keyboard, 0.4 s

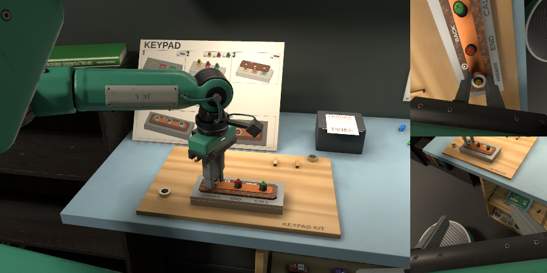R 222 339 322, -37 68 63, 88 4 48, 110. L 4 466 687, 0 100 0, -59 0 -81, 24. Camera 523, -2 46 89, 100 3 0

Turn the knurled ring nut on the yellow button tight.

L> a1 s1 e21 x24
